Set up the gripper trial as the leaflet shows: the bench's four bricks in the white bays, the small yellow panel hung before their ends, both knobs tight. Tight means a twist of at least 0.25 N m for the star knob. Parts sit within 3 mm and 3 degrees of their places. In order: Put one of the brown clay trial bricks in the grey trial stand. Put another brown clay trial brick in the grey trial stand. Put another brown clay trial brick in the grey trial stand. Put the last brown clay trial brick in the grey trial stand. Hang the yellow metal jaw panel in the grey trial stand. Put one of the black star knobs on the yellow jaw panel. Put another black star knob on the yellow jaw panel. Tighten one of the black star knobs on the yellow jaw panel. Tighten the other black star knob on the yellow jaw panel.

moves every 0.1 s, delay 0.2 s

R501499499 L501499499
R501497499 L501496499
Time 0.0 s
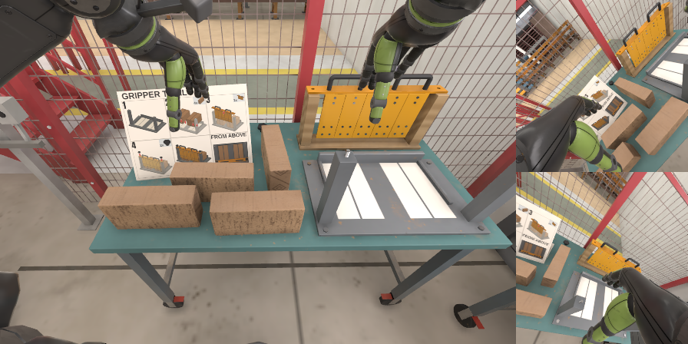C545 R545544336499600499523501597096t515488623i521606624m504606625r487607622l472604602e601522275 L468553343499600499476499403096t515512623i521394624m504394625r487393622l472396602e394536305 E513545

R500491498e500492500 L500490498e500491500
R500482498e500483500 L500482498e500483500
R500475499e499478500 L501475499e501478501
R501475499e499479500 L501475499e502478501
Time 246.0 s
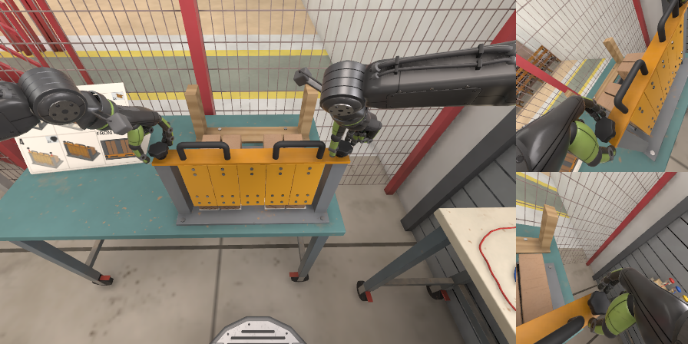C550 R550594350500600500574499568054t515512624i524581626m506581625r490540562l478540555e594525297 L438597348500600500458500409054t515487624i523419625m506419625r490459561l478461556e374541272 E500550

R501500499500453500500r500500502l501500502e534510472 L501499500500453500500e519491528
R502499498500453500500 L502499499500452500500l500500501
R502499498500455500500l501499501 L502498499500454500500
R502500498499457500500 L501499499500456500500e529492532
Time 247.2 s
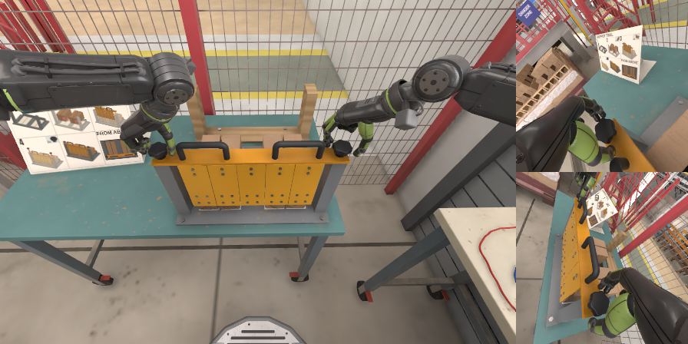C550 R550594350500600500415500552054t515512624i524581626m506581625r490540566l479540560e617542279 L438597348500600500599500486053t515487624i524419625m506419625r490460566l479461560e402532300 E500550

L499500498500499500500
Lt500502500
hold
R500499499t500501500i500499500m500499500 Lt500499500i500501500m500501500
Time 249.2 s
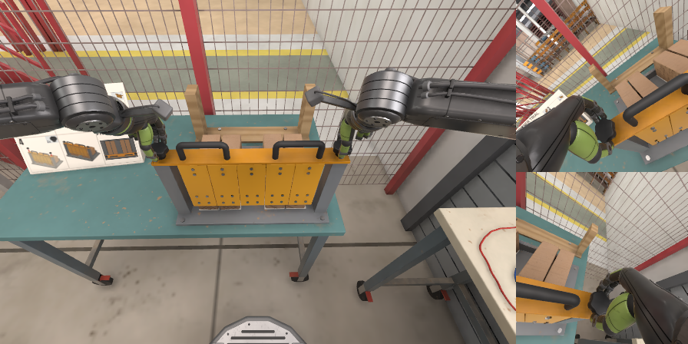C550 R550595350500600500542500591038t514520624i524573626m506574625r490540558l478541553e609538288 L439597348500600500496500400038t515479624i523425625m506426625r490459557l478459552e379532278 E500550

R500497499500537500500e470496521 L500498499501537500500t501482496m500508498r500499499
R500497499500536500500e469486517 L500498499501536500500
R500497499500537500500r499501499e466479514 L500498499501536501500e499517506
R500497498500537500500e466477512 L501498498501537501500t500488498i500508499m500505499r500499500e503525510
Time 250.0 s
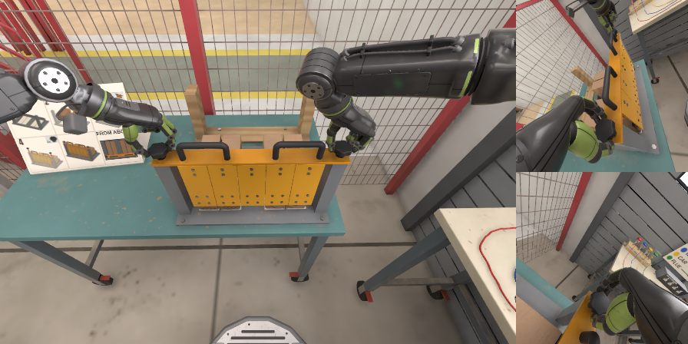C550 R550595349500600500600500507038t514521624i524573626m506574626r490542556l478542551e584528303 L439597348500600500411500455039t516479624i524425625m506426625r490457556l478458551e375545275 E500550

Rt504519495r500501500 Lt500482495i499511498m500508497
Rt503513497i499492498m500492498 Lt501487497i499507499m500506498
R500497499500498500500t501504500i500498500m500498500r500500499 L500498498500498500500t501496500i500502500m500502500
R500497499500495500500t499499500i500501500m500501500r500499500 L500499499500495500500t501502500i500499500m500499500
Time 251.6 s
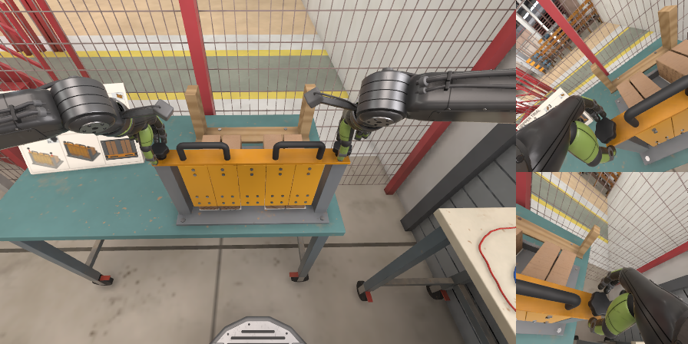C550 R550595350501600500523500597054t515512624i524581625m506581625r490540565l479538558e606528288 L438597348501600500516500401053t515488624i524419625m506419625r490459565l478461559e377541278 E500550

R501500499499459500500 L501500499499458500500e531495532
R501500500499462501500 L501500499499461500500
R501500499499465501500 L500499499499464500500e527496523
R500499499500465500500e503516501 L500499498499464499500e528488520
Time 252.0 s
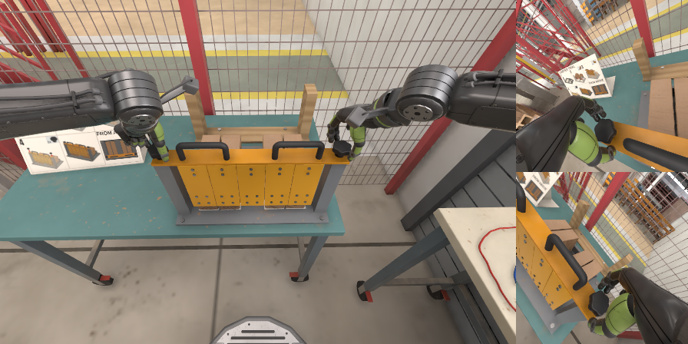C550 R550595350501600500459501591054t515512624i524581625m506581625r490540566l478539559e615532278 L438597348500600501573501431053t515488624i524419625m506419625r490460566l478461559e388539292 E500550

R500499499500464500500e501526507 L500499498500464500500e529480516
R500500499500464500500e497531512 L500499499500464500500e530478514
R500500499500472500500 L500498499500473500500e524484510
R499499499500487500500 L500498500500488499500
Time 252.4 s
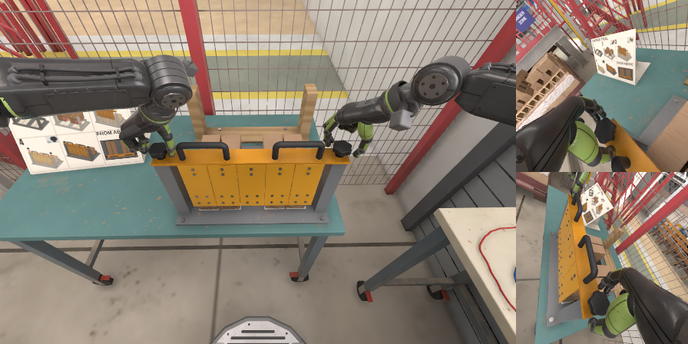C550 R550594350501600500418500558054t515512624i524581625m506581625r490540566l478539559e617539278 L438597348500600501598500479053t515487624i524419625m506419625r490460566l478461559e400534300 E500550

R499498498
L499499498500500500500
hold
L500500499
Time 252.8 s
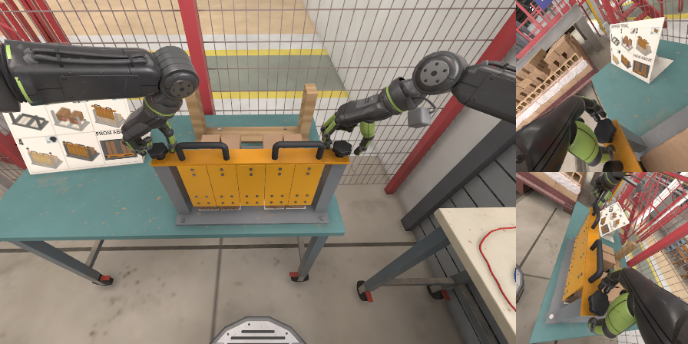C550 R550594349500600500409500542054t515512624i524581625m506581625r490540566l478539559e616544280 L438597348500600501600500497053t515487624i524419625m506419625r490460566l478461559e405530302 E500550

R500499500500501500500t500507500i500493500m500493500 Lt500493500i500507500m500507500
R499499500500502500500t500502500i500499500m500499500 L500500499500502500500t500497500i499501500m500501500e502497500
R499499499500505500500t500509499i500496499m500496499r500500499l501500499 L500499499500505500500t500491499i499504499m500504499r500500499l501500499e501492498
R499499498500511500500t500504500i500495500m500495500r500500501l501500500 L499498498500511500500t501484497i499508499m500507498r500500497l501500497e499490496
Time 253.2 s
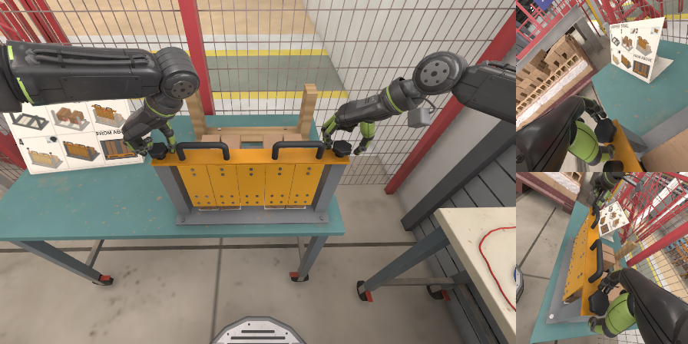C550 R550594350500600500410500543047t515515624i524578625m506578625r490540566l478539559e616544281 L438597348500600500600500497046t515484624i524423625m506423625r490460566l478461559e405530302 E500550

R500498498501518500500t500504500i500495500m500495500 L499498499500518500500t500497500i500505500m500504500r500500501l500500501
R499498498501527500500t500498500i500499500m500501500r500500501l500500501 L499499499500527500500i500501500m500499500r500500501
R500498499501534500500t501507499i499498500m500497499r500500499l500500499 L499499499500534500500t499492499i500503500m500502500r500499500l500500501
R500498499501536500500t501515497i499495499m500493498r500500497l500500498 L499499499501537501500t499483497i500507499m500506499r500500497l501500497
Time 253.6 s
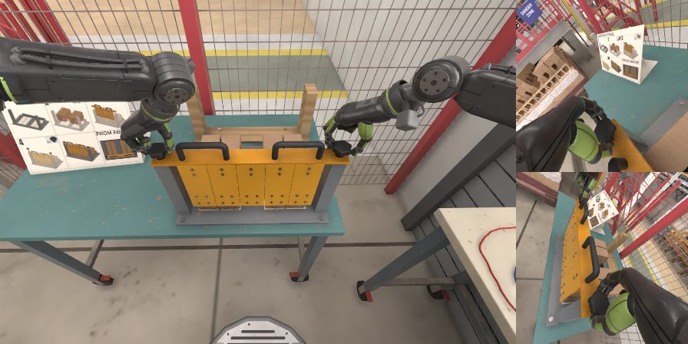C550 R550595350500600500421500561041t515519624i524575625m506576626r490540566l479539559e617543279 L438597348500600500597500476041t517480624i523424625m506425625r490460565l479461558e404526300 E500550

R499498499500538501500t502520496i499490499m500490498l501500497 L499499499501538501500t499481496i499508499m500508498r500500497
R498498499500539501500t502517496i499490498r500500497 L498499499500539500500t497480495i499510498m500509498r500500497
R498498500501541500500t502518496i499488498m500489497r500500497l501501497 L498499499500541500500r500500497l501500498
R498497500501533500500r500500497 L498499499501533500500t495481495l501500498e478505478
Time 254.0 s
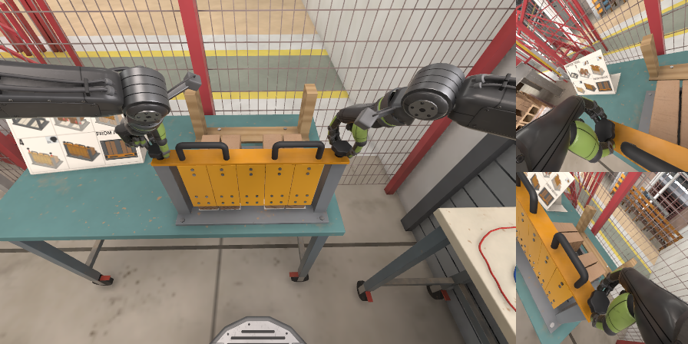C550 R550595350500600500464500593038t514522624i524575626m506575625r490540564l479539557e618540277 L438597348500600500569500428038t519478624i523425625m505425625r490460563l479461557e394527293 E500550

R499499499500491500500t502519496m500490497r500500497l500500498 L499499499500491500500t492481495m501508498r500500497l500500498
Rt504519496r500500497l500500498 Lt488480495m502506498l500500498
hold
Rr500501497l500501498 Lt494480495i500509499m501509498r500499498l500499498
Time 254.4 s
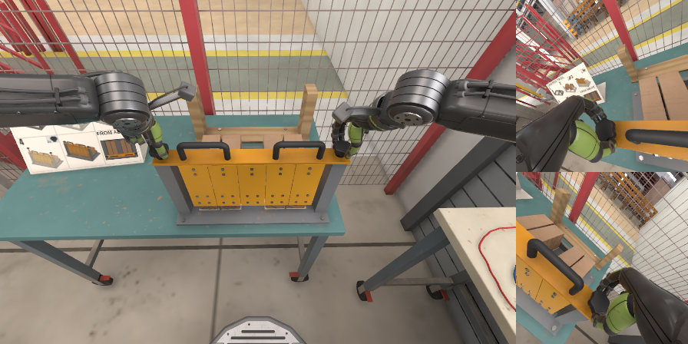C550 R550595350500600500479500598038t515521624i524574625m506574625r490540560l479540554e616539279 L438597348500600500558500418038t518479624i523425625m505426625r491460559l479461554e389528289 E500550

hold
R499499498500502500500t501514497i499492498m499494498
R499499499500508500500m500494499r499501499l500501499 Lr499499499l500499499
R499499499500517500500
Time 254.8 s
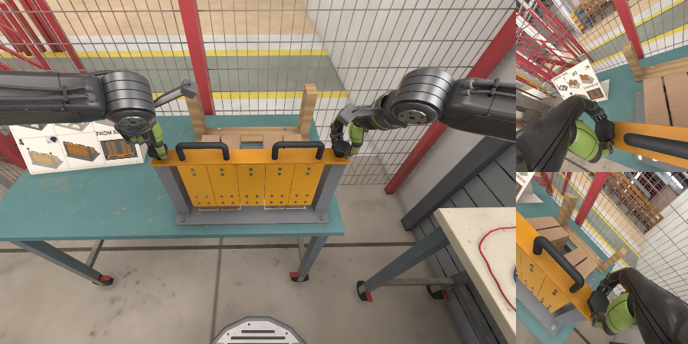C550 R550595350500600500479500598038t515521624i524574625m506574625r490541557l479541552e617539279 L438597348500600500558500419038t518479624i524426625m506426625r491459557l479460552e389528289 E500550

R499498499500529500500r500501499e486492516
R498498499501537500500i498492499r500502499 Lt493480495r500499499l500499499
R498498499501541500500
R499498499501542500500m499493498e470492527
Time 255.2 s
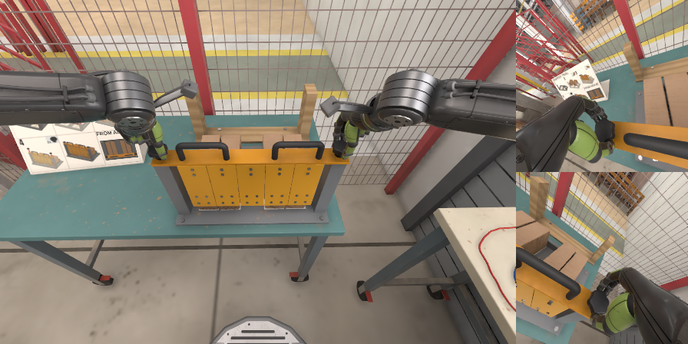C550 R550595349500600499512501599039t515521624i525574625m507574625r490542556l478542551e613538283 L438597348500600500558500419038t518479624i524426625m506426625r490458557l478459551e389528289 E500550

R499499500500542500500t503516497i499491499m499492498
R499499499500542500500t504519496i499490498m499491497
R500499499500542500500t506520496e467498523
R500499499500500500500t509520496m499490497 L500499499500500500500
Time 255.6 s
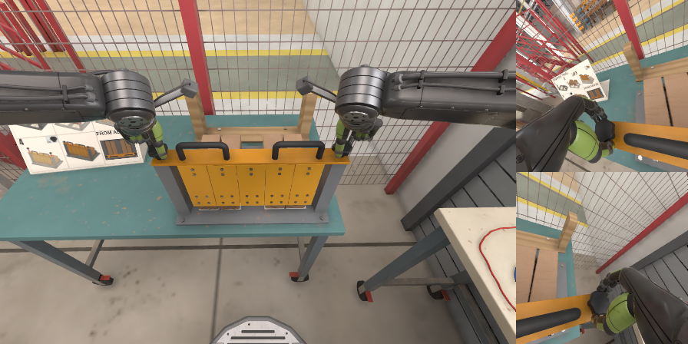C550 R550595350500600500568500574038t511521624i524574625m506574625r490543556l478542551e602535294 L439597348500600500558500419038t517479624i524426625m506426625r490458556l478458551e389528289 E500550

Rt512520496
hold
hold
hold
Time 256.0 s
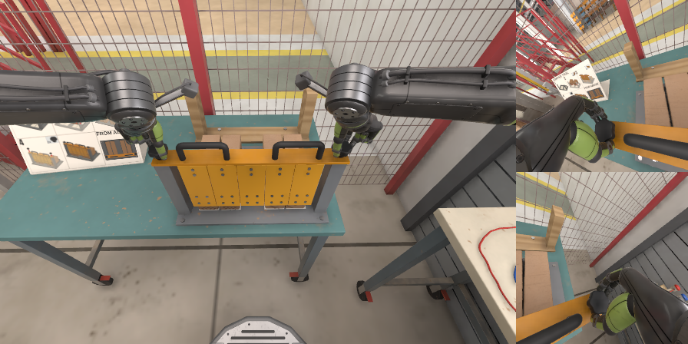C550 R550595349500600499573500568038t514521624i525574625m505573625r490543556l478542551e598534297 L439597348500600500559500419038t517479624i524425626m506425625r490458556l478458551e389528289 E500550

Lt492480494r500499500
R499499500501502500500t507529491i497485497m500487496 L499499499500503500500t494471491i499514497m500514496
R499499500501504500500t507533489i497483496m500485495 L499499499500505500500t495467488i498516496m500516494
R499499500500507500500t508535488i497482495m500484495 L499499499500507500500
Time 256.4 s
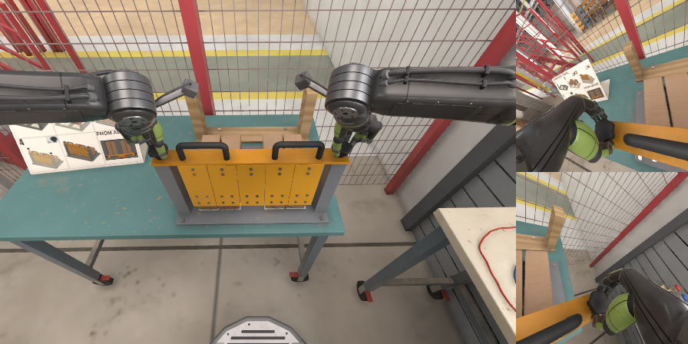C550 R550595349500600500574500567038t514521624i524574625m505573625r490543556l478542551e598534297 L439597348500600500558500419038t517479624i524426626m506426625r490457556l478458551e389528289 E500550

R499499500500509500500 L499499499500509500500
R499499499500509500500 L499499499500510500500
R500499499500507500500 L499499499501509500500
R500499499500505500500t513534488m500482494
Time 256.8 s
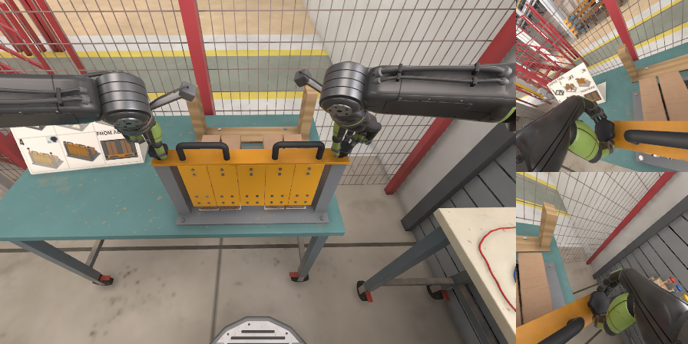C550 R550595350500600499580500560037t510522624i524573625m506574625r490543556l478542551e597535298 L439597348500600500551500414037t518478624i523426625m505426625r490457556l478458551e388529288 E500550

L500499499500503500500t491467488m501514495
hold
Rt515535488i497482496
Rt512527493i498486497m499486496 Lt497476493i500512498m501511497
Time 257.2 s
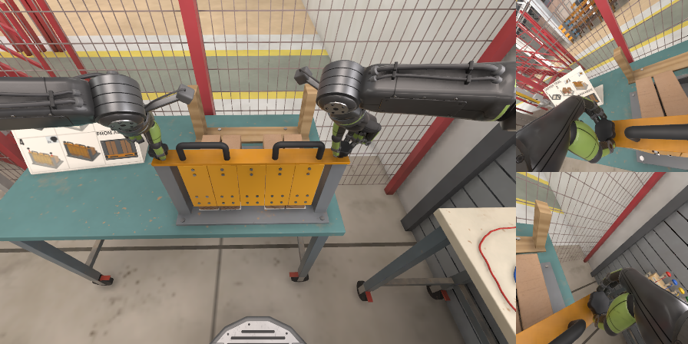C550 R550595350500600499582501557037t510522624i524573625m506574625r490543556l478542551e596535299 L439597348500600500546500411038t519478624i523425625m505426625r490457556l478458551e386529286 E500550

R500498499t504509499i499495499m500495499 L500498499t497491498i500504499m500504499
Rt500499500i500501500m500501500 Lt500501500i500499500m500499500
R500497499t500497500i499503500m500503500 L500497499t499503500i500497500m500497500
R500496499t500496500i499505500m500505500 L500496499t498504500i500495500m500495500
R500491499t504488500i499512500m500511500r500498503l500500503 L500491499t496511500i500490500m501489500r500502504l500501504
R500485498t505490500i500509500m500507500r500499503l500499503 L500484498t496510500i500494500m501493500r500501503l500501503
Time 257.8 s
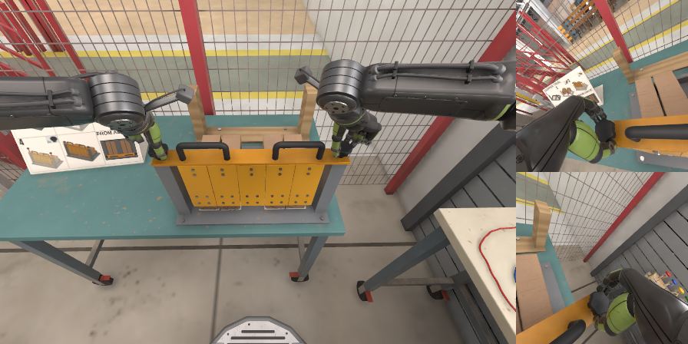C550 R550595349500600499583501556041t509519624i525575625m506576626r490543556l478542551e596535299 L439597348500600500545500411042t521481624i523424625m505425625r490457556l478458551e386529286 E500550

R501478497t504494500i500503500m500503500r500498506l501498506 L500477497t497506500r500502507l501502505
R502472494500499500500t502500500i500499500r500499503l500499503e501482493 L499471493t498501500i500501500l500500503
R506467485501498500500t501501500l500500503e507474486 L494465484t499499500r500500504l500500503e493487483
R510464474501496500500r500500502l500500502e513471478 L489462474r500500502l500500503
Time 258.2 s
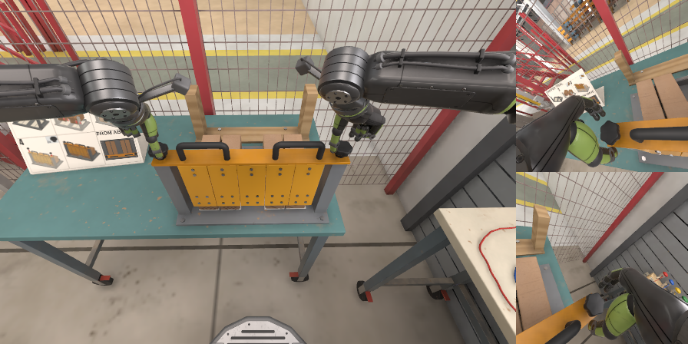C550 R550589349500600499583501556061t514509624i524585625m506585626r490542560l478540555e596532298 L439591348500600500545500411060t516491624i523416625m506416625r490459560l478460554e385527284 E500550

R513464467500495500500e517471472 L486461469r500500502l500500502
R513466466500495500500r500500502e516472469 L486463468
R511471472500496500500r500500502l501500501e513479473 L488469473l501501501
R509478480499497499500r500500502 L491476480r500500501l501501501
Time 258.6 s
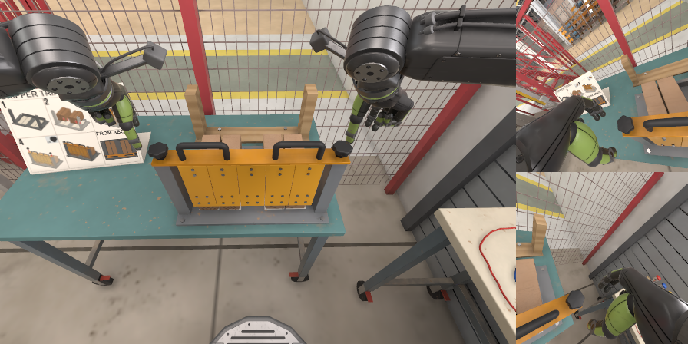C550 R554574340500600501580500560059t514510624i524584625m506584626r490541563l478540558e601520288 L434575339500600500545500411059t515490624i523417625m506416625r490459565l478460558e380523274 E500550

R505488490 L496487490
R502496497r500499501l500499501
R501499500500500500500r500499501 L500499500
R500499499
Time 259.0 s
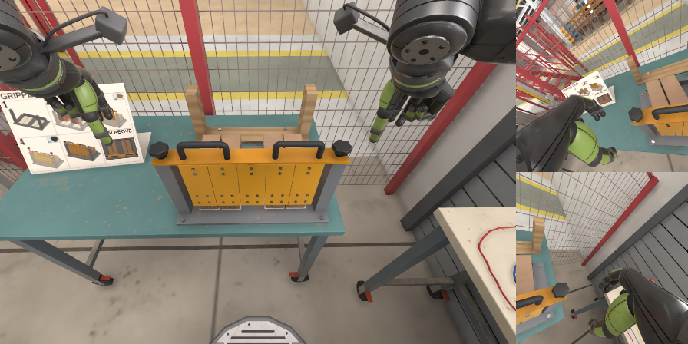C550 R557565331500600500577500564059t514510624i524584625m506584626r490541565l479540559e606514281 L430565331500600500545500411059t515490624i523417625m506416625r490460566l479461559e376522267 E500550

hold
hold
hold
hold
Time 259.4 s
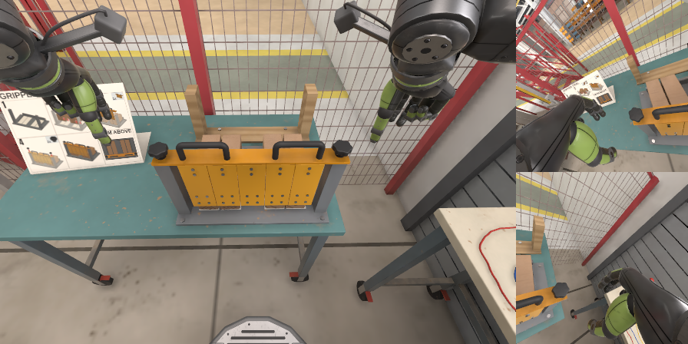C550 R557565331500600500577500564059t514510624i524584625m506584626r490540566l479539560e606514280 L430565330500600500545500411059t515490624i523417625m506416625r490460566l479461559e376522266 E500550

hold
hold
hold
hold
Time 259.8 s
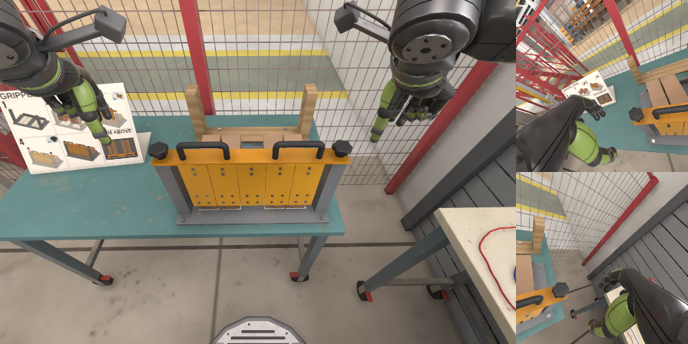C550 R557565331500600500577500564059t514510624i524584625m506584626r490540566l479539560e606514280 L430565331500600500545500411059t515490624i523417625m506416625r490460566l479461559e376522267 E500550

hold
hold
hold
hold
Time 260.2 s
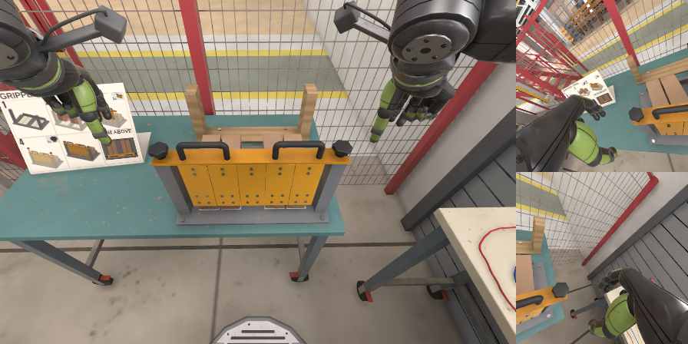C550 R557565331500600500577500564059t514510624i524584625m506584626r490540566l479539560e606514280 L430565331500600500545500411059t515490624i523417625m506416625r490460566l479461559e376522267 E500550

hold
hold
hold
hold
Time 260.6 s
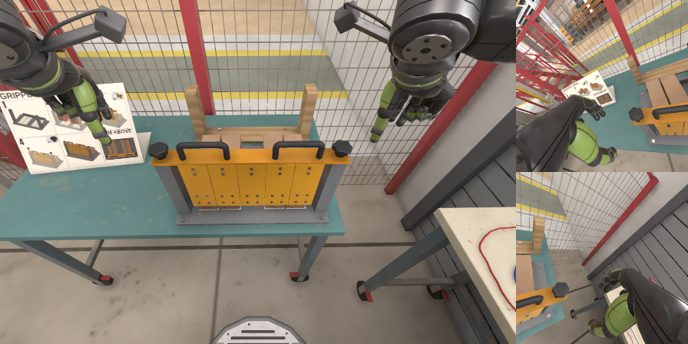C550 R557565331500600500577500564059t514510624i524584625m506584626r490540566l479539560e606514280 L430565331500600500545500411059t515490624i523417625m506416625r490460566l479461559e376522267 E500550

done
